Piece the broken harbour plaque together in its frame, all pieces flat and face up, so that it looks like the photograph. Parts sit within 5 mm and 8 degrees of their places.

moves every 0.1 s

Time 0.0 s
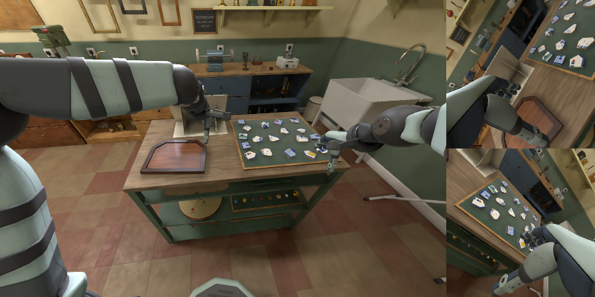C543 R574581326500600499511501599081t513490603i518589604m503590605r489590602e536508248 L487579355500600499489499401080t513510603i518411604m503411605r489410602e439515279 E506543

R500501499 L500500499
L495500497500501500500
L488501495500503500500
L476500491500505500500
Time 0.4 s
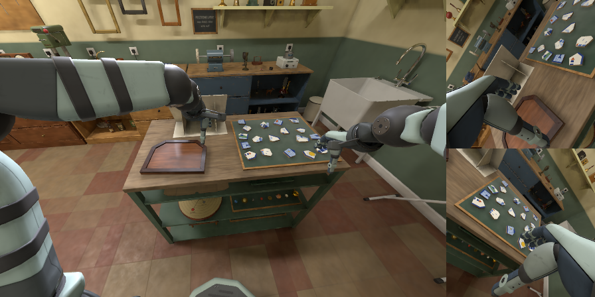C543 R574581326500600499511501599081t513490603i518589604m503590605r489590602e536508248 L483579354500600499485499401080t513510603i518411604m503411605r489410602e436515278 E506543

L464499487500507500500
L455498485500509500500
L451498484500510500500
L450498483500510500500e447517480
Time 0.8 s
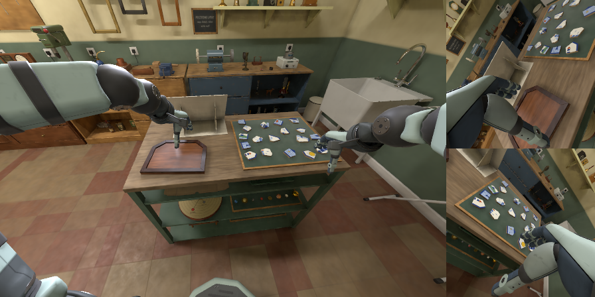C543 R574581326500600499511501599081t513490603i518589604m503590605r489590602e537508249 L463578347500600500472500404080t513510603i518411604m503411605r489410602e418516270 E506543

R500500499 L450499482500510500500e444527484
L450500482500511500500e446535486
L451499483500511500500e453539487
L451499483500511501500e460540488
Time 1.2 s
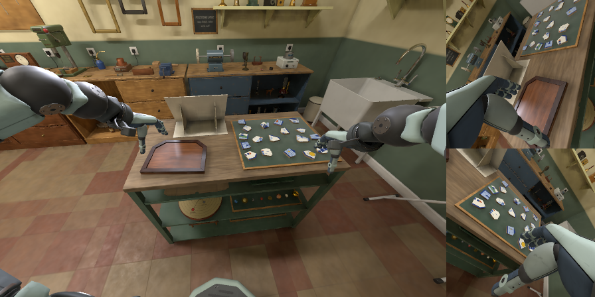C543 R574581326500600499511501599081t513490603i518589604m503590605r489590602e537508248 L444577341501600500458500409080t513510603i518411604m503411605r489410602e394531264 E506543

L450498483500511501500e467539490
L452498483500510501500e475536492
L455499484499509501500e483528492
L464499487499507501500
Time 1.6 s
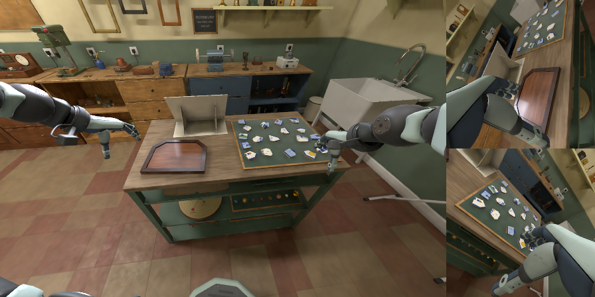C543 R574581326500600499511501599081t513490603i518589604m503590605r489590602e537508249 L423577334500600500445501417080t513510603i518411604m503410605r489410602e382547260 E506543

L475499490500505501500
L486499494500503501500
hold
L500500499
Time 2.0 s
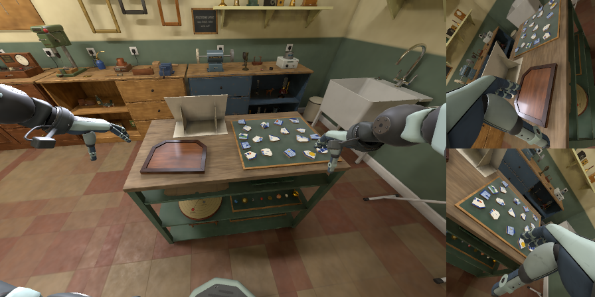C543 R574581326500600499511501599081t513490603i518589604m503590605r489590602e537508248 L416576332500600500440500420080t513510603i518411604m503410605r489410602e381550258 E506543

L501501499500500500500
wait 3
L501500499
L501500498
L501500498
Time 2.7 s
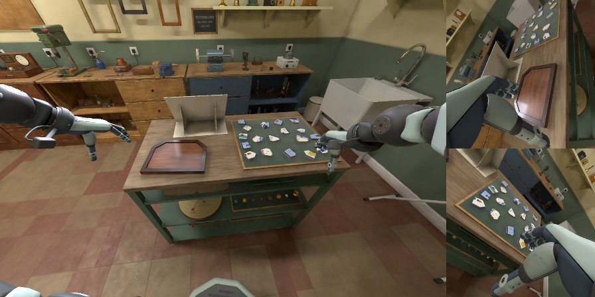C543 R574581326500600499511501599081t513490603i518589604m503590605r489590602e537508248 L416576332500600500440500420080t513510603i518411604m503410605r489410602e380550258 E506543

hold
hold
hold
B502499505
B505498513
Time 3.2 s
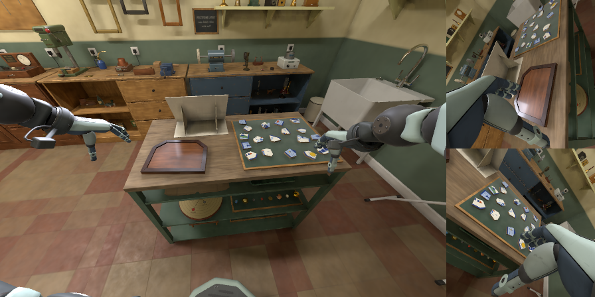C543 R574581326500600499511501599081t513490603i518589604m503590605r489590602e537508248 L416576332500600500440500420080t513510603i518411604m503410605r489410602e381550258 E506543

B508497523
B510497531
B513496539
B516494546
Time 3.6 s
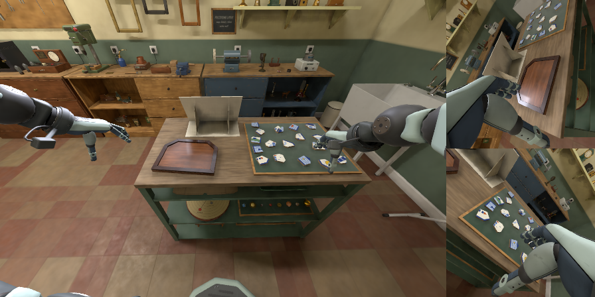C543 R574581326500600499511501599081t513490603i518589604m503590605r489590602e537508247 L416576332500600500440500420080t513510603i518411604m503410605r489410602e381550259 E506543

B518493553
B521493560
B523493566
B524493571
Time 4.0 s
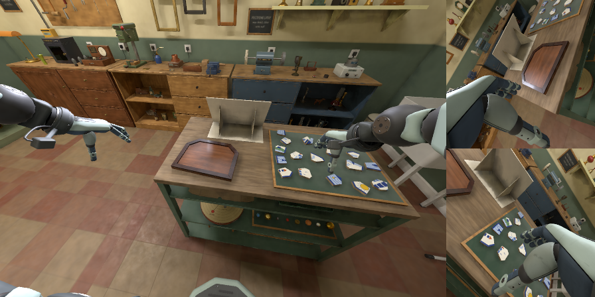C543 R574581326500600499511501599081t513490603i518589604m503590605r489590602e536508249 L416576332500600500440500420080t513510603i518411604m503410605r489410602e380550258 E506543

B525492574
B527492577
B528492580
B528491581
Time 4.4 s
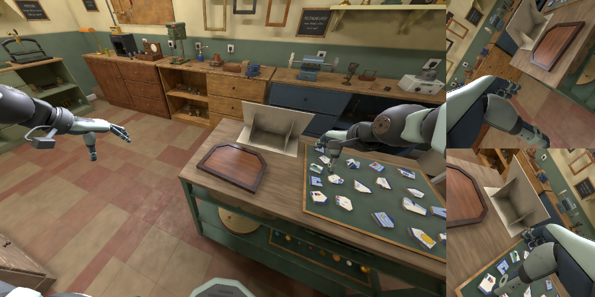C543 R574581326500600499511501599081t513490603i518589604m503590605r489590602e537508246 L416576332500600500440500420080t513510603i518411604m503410605r489410602e381550260 E506543

B528491580
B527492580
B527492578
B526492575
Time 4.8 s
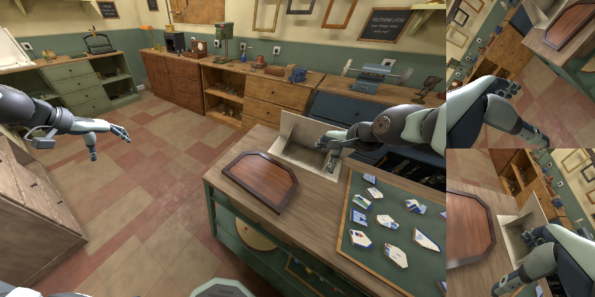C543 R574581326500600499511501599081t513490603i518589604m503590605r489590602e537508246 L416576332500600500440500420080t513510603i518411604m503410605r489410602e381550260 E506543

B525492572
B523492567
B521493562
B519494556
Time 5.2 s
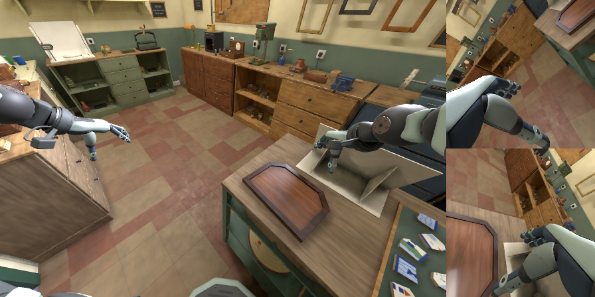C543 R574581326500600499511501599081t513490603i518589604m503590605r489590602e537508246 L416576332500600500440500420080t513510603i518411604m503410605r489410602e381550259 E506543

B516495549
B514495541
B511496533
B508497524
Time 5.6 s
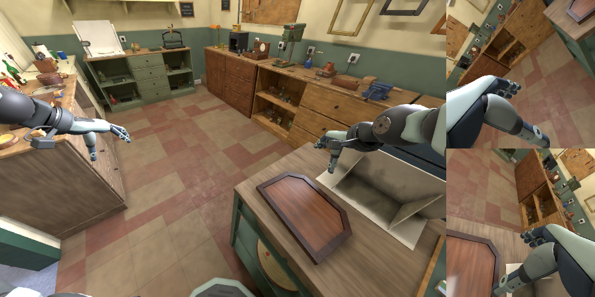C543 R574581326500600499511501599081t513490603i518589604m503590605r489590602e537508247 L416576332500600500440500420080t513510603i518411604m503410605r489410602e380550258 E506543

B505498516
hold
hold
hold
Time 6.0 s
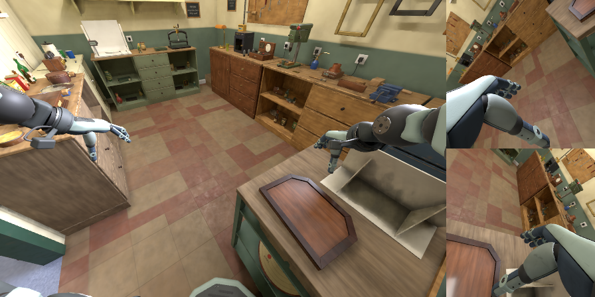C543 R574581326500600499511501599081t513490603i518589604m503590605r489590602e537508248 L416576332500600500440500420080t513510603i518411604m503410605r489410602e380550258 E506543

hold
hold
hold
E489501
E467503
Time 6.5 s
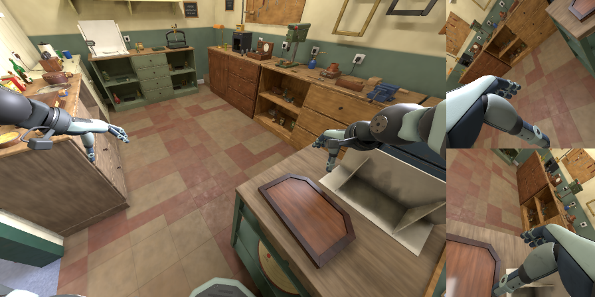C543 R572581328500600499509501600081t513490603i518589604m503590605r489590602e536508249 L414576330500600500442500418080t513510603i518411604m503410605r489410602e380550255 E505543

E436506
E405509
E378511
E358513
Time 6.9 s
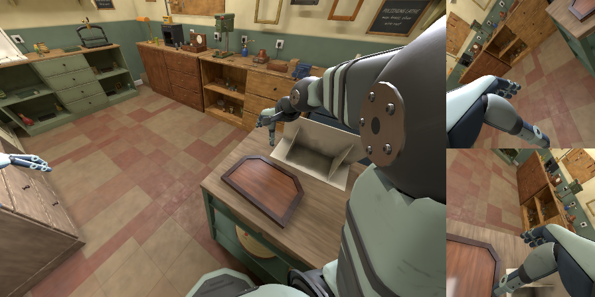C545 R525580349501600499468501595081t513490603i518589604m503590605r489590602e525507263 L380575287500600500480500402080t513510603i518411604m503410605r489410602e380549205 E481545

E347514
E346515
E355514
E373512
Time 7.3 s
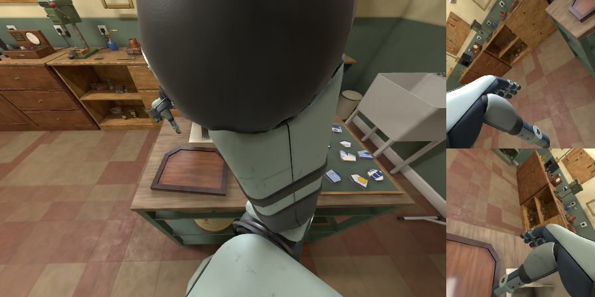C549 R446579341501600500416501555081t513490603i518589604m503590605r489590602e499506273 L370574203500600500545500410080t513510603i518411604m503410605r489410602e420548137 E443549

E399509
E431506
hold
hold
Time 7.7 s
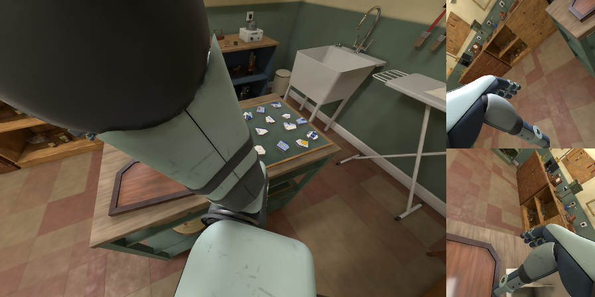C550 R416578321501600500404501528081t513490603i518589604m503590605r489590602e486505271 L384574166500600500569500427080t513510603i518411604m503410605r489410602e450547119 E426550

hold
hold
hold
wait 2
R502499504499504501500
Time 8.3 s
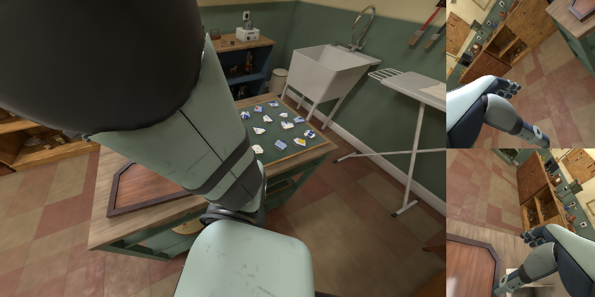C551 R415578321501600500404501528081t513490603i518589604m503590605r489590602e486505271 L384574165500600500570500428080t513510603i518411604m503410605r489410602e452547118 E425550

R503498508497508503500
R504496513495513505500
R505494519493519506500
R505492523490524507500e502499505
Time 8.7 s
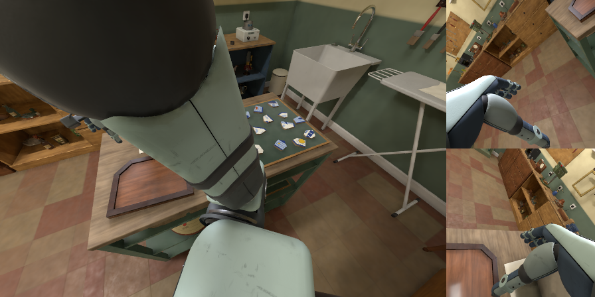C551 R416576327492599492413497550081t513490603i518589604m503590605r489590602e487505272 L384574165500600500570500428080t513510603i518411604m503410605r489410602e452547118 E425550

R506492525488526507500e501499506
R506492526487527506500e501498510
R506492527486527506500e502497513
R506492526485526505500e503498516
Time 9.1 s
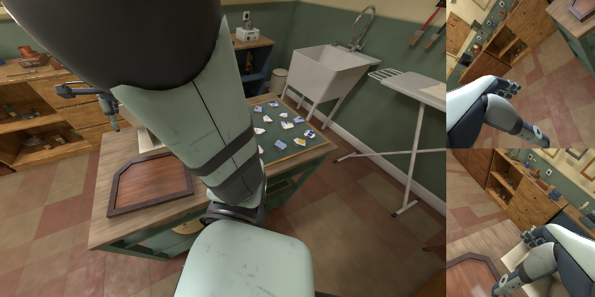C551 R418572338477595478441504580081t513490603i518589604m503590605r489590602e488504277 L384574165500600500570500428080t513510603i518411604m503410605r489410602e452547118 E425550

R506492526484525503500e503498519
R506492527483525502500e499500520
R506492526482525502500e491503518
R506492526481524501500e487505520
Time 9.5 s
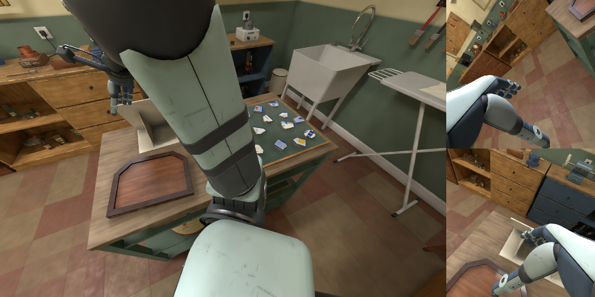C551 R420567349463586465474526593081t513490603i518589604m503590605r489590602e487504285 L384574165500600500570500428080t513510603i518411604m503410605r489410602e452547118 E425550

R506492526480523500500e493504528
R506493526479522499500e503503538
R506492526478521498500
R506492526477521498500
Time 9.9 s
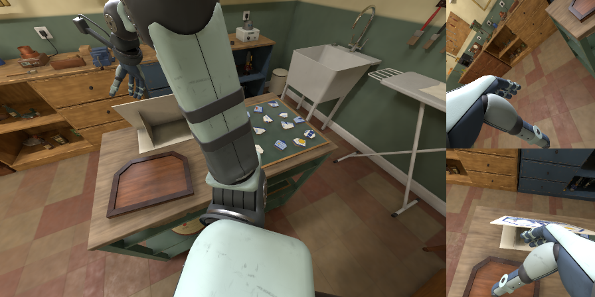C551 R421563360451574454505556583081t513490603i518589604m503590605r489590602e487506301 L384574165500600500570500428080t513510603i518411604m503410605r489410602e452547118 E425550

R506493526477520497500
R505493525476518496500
R505493525475517496500
R505493523477515496500
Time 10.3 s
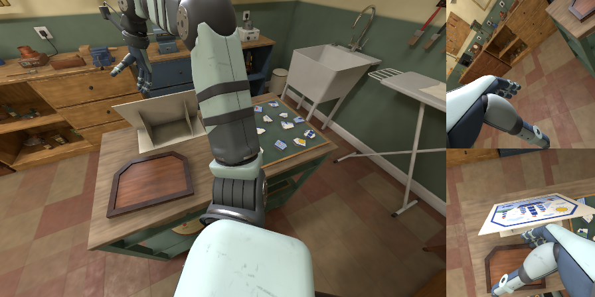C551 R423559371440558445529580553081t513490603i518589604m503590605r489590602e494515324 L384574165500600500570500428080t513510603i518411604m503410605r489410602e452547118 E425550

R505494520480512496500
R504496514485508497500
R503498508490505498500
R502499503
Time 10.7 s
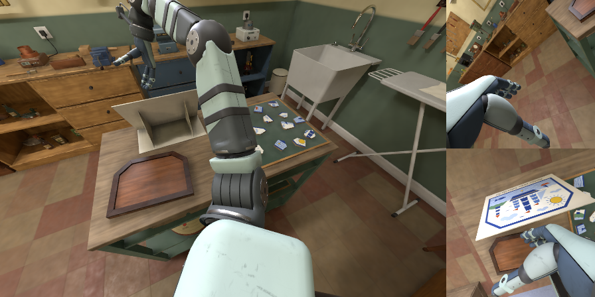C551 R424557376436550441537587533081t513490603i518589604m503590605r489590602e493526337 L384574165500600500570500428080t513510603i518411604m503410605r489410602e452547118 E425550

hold
R501500499500500500500
hold
hold
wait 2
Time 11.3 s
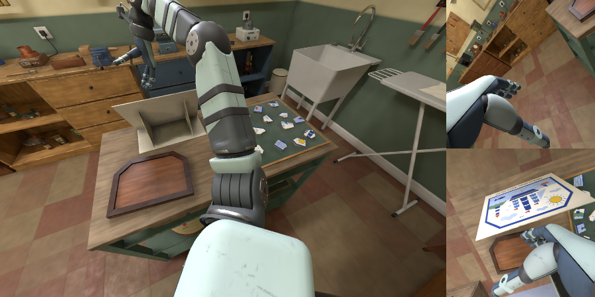C551 R424557376436549441538587532081t513490603i518589604m503590605r489590602e493527337 L384574165500600500570500428080t513510603i518411604m503410605r489410602e452547118 E425550

R502500499
R502501499
R502501499
hold
hold
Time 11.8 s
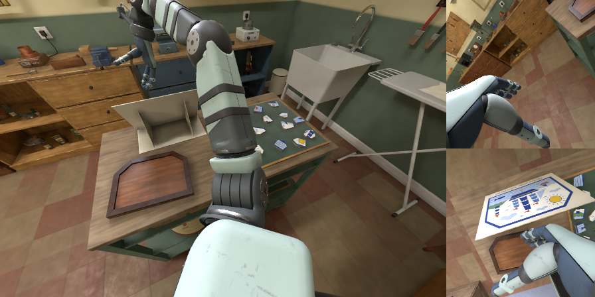C551 R424557376436549441538587532081t513490603i518589604m503590605r489590602e493527337 L384574165500600500570500428080t513510603i518411604m503410605r489410602e452547118 E425550

hold
Ri499500500m500494500r500499500
Ri497500500m500472495r500483501
Ri496500500m501453477r501456489
Ri496500500m502457464r502447464
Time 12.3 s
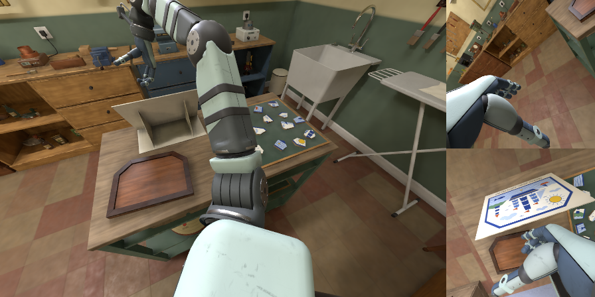C551 R424557376436549441538587532068t513490603i514589604m503551592r490558598e493527337 L384574165500600500570500428080t513510603i518411604m503410605r489410602e452547118 E425550

Rm502476467r502464455
Rm501493481r501487468
Rm500498493r501498488
Rm500499495r500500495
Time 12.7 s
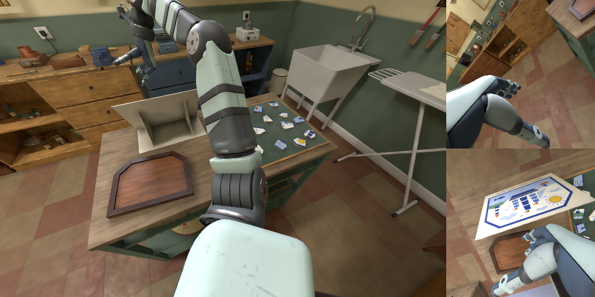C551 R424557376436549441538587532060t513489603i513588604m505537566r491533559e493527337 L384574165500600500570500428080t513510603i518411604m503410605r489410602e452547118 E425550

R502500500
R506499503503499501500r500501497
R512497508506497501500t500501500i500501500
R520494514510495500500
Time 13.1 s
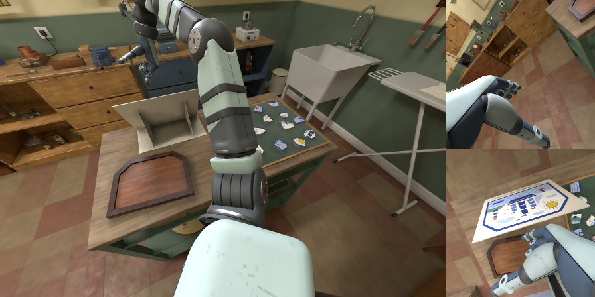C551 R428556379438553442536585539059t513490603i513588604m505536563r492534556e494526337 L384574165500600500570500428080t513510603i518411604m503410605r489410602e452547118 E425550

R528492520514493500500i500499500
R534491523518491500500t500501500i500499500
R539493525520490499500t500502501i500498501
R541497524520488498500e511492494
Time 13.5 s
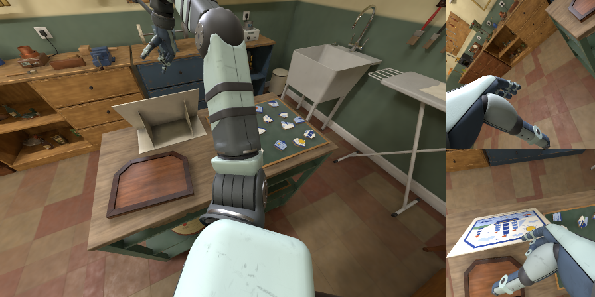C551 R443553389446568450529570565058t513491604i513587605m505536563r492534555e498522334 L384574165500600500570500428080t513510603i518411604m503410605r489410602e452547118 E425550

R542502523520487498500t500502501i500498501e509492493
R542509520520487497500e505489489
R542514516519486497500t500502500i500498500e498488485
R542519512517485496500t500505501i500495501m500500499e489488483
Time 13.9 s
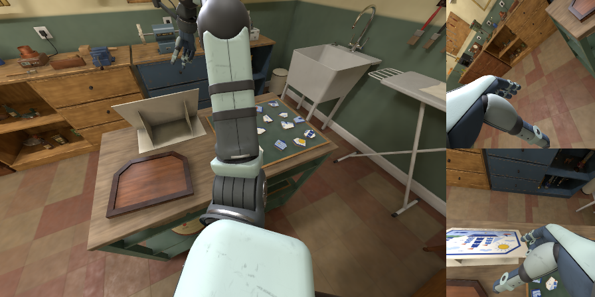C551 R461557398459583462515547587053t513494605i513584605m505536563r492534555e500517329 L384573165500600500570500428080t513510603i518411604m503410605r489410602e451547118 E425550

R542525509516486496500t500501500i500499500
R541530506515486496500t500501500
R540534503514486496500i500500499
R538537501514486495500t500504501i500496501
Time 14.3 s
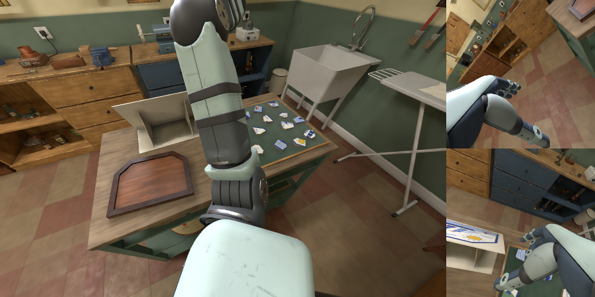C551 R479571400471592474497527596051t513496605i513582605m505536562r492534555e491516324 L384574165500600500570500428080t513510603i518411604m503410605r489410602e452547118 E425550

R537539499513487494500t500501500i500499500m500500501
R536542497511487494500t500502500i500497500
R535544495510487495500t500508501i500491501m500500499r500500498
R533545494509487495500t500500499i500501500m500501500r500499500
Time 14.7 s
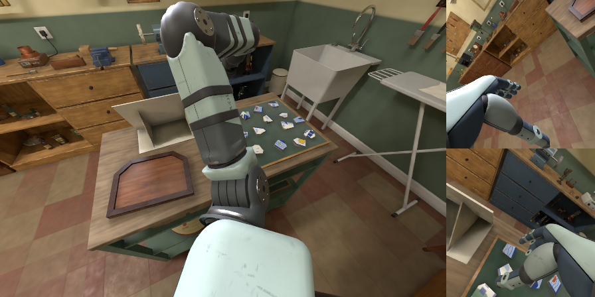C551 R495589399483597485479511597042t513501605i513576606m505536562r492534555e485520327 L384574165500600500570500428080t513510603i518411604m503410605r489410602e452547118 E425550

R532546493509488494500t500504500i500497500m500500499r500500499
R532547492508488493500t500496499i500504499m500500501r500500501
R531546492507488494500t500501500i500499500e509519523
R527542492507489494500t500498499i500503499
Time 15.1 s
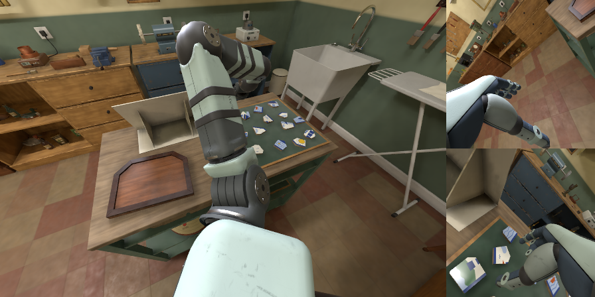C551 R509609396494600495463503593044t513500605i513578606m505536562r492534555e488527336 L384574165500600500570500428080t513510603i518411604m503410605r489410602e451547118 E425550

R524537493506491495500t500499500
R517527494504493496500
R511518496502495498500i500501500
R505509498
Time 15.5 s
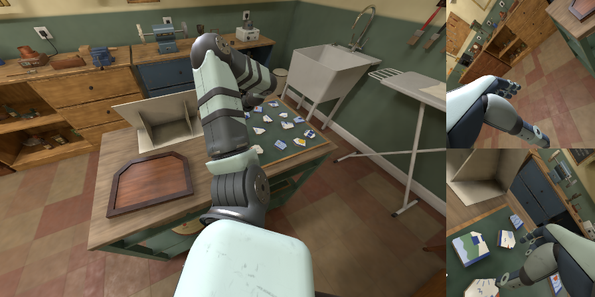C551 R516620394499600500455500589047t513499605i513580605m505536563r492534555e493532342 L384574165500600500570500428080t513510603i518411604m503410605r489410602e451547118 E425550

R502503499
hold
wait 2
B494496501
B485489502
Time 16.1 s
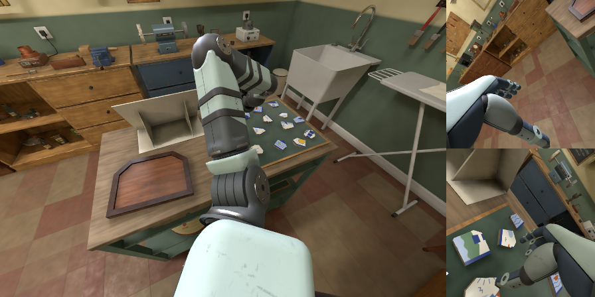C551 R516619394499600500455500589047t513499605i513580605m505536563r492534555e495533343 L384574165500600500570500428080t513510603i518411604m503410605r489410602e452547118 E425550

R503501501500500500500 B474481504
B465474505
B458469506
B453465506
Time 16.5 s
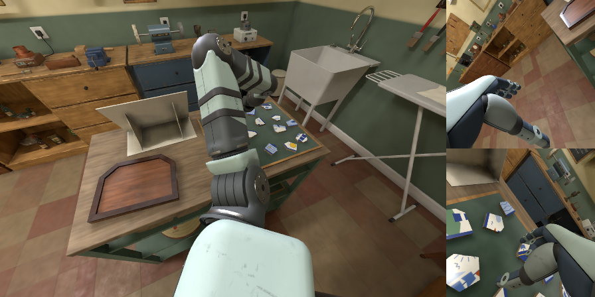C551 R516619394499600500455500589047t513499605i513580605m505536563r492534555e494533342 L384574165500600500570500428080t513510603i518411604m503410605r489410602e452547118 E425550

R500502500 B451464506
B451464507
B454466507
B458469506
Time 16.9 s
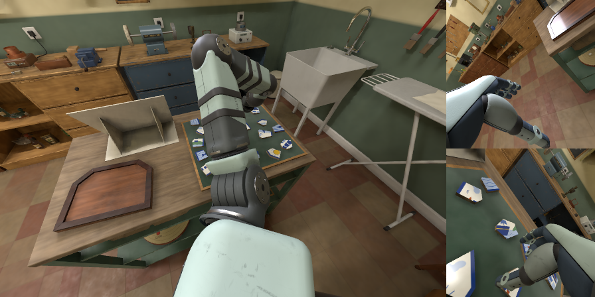C551 R515620394499600500454500589047t513499605i513580605m505536563r492534555e493533342 L384573165500600500570500428080t513510603i518411604m503410605r489410602e451547118 E425550

B465474504
R499500499 B474481503
B485489502
hold
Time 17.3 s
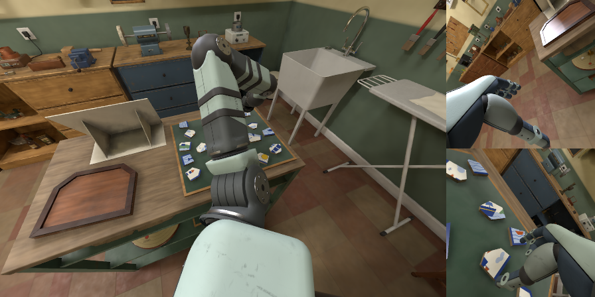C551 R515620394499600499454500589047t513499605i513580605m505536563r492534555e492533342 L384573165499600500570500428080t513510603i518411604m503410605r489410602e450547117 E425550

hold
hold
hold
hold
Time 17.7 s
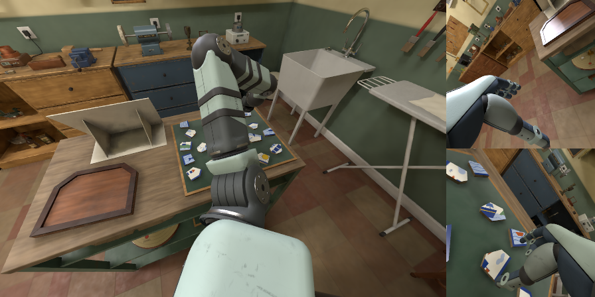C551 R516619394499600500454500589047t513499605i513580605m505536563r492534555e494533342 L384574165500600500570500428080t513510603i518411604m503410605r489410602e452547118 E425550

hold
hold
R500505502
R500510504
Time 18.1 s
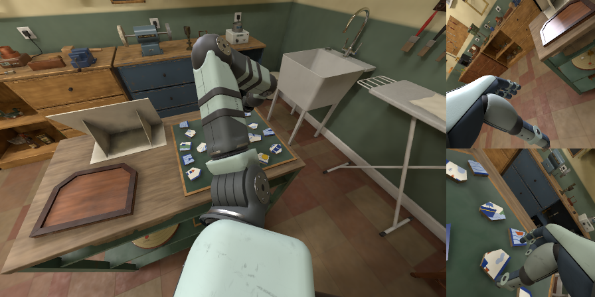C551 R516620395499600500454500589047t513499605i513580605m505536563r492534555e494533343 L384574165500600500570500428080t513510603i518411604m503410605r489410602e452547118 E425550

R500517504
R500522503
R500520501
R500515500
